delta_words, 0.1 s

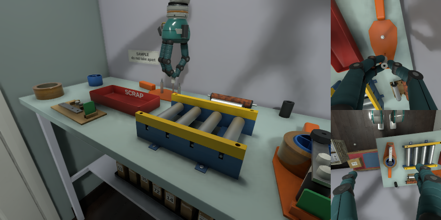R 218 -79 138, 0 100 -1, -79 0 61, 126, tips 0 -75 146, 12 74 147, -12 74 147. L 29 103 503, -3 100 3, 82 1 57, 3, tips 0 11 145, 12 -10 146, -12 -9 147. Base. Camera 189, 0 42 91, 100 0 0

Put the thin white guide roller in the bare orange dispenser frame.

L down 9 close 3t500496499i500502499m500503500 B500500500
